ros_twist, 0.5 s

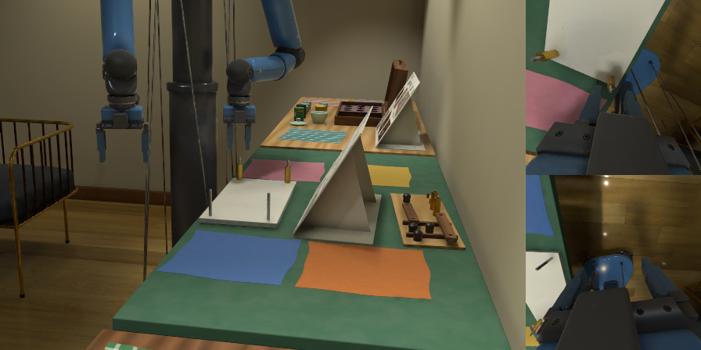R 524 -141 973, 0 0 -100, 0 -100 0, 94. L 177 150 926, 0 0 -100, 2 -100 0, 40. Base. Camera 2066 96 1338, -96 7 -26, 6 100 2

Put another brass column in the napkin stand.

right_twist: {linear: {x: 0.000, y: 0.000, z: 0.000}, angular: {x: 0.00, y: 0.00, z: 0.00}}
right_gripper: {position: 0.094}
left_twist: {linear: {x: 0.000, y: 0.000, z: 0.000}, angular: {x: 0.00, y: 0.00, z: 0.00}}
left_gripper: {position: 0.040}
cmd_vel: {linear: {x: 0.144, y: -0.029}, angular: {z: -0.057}}
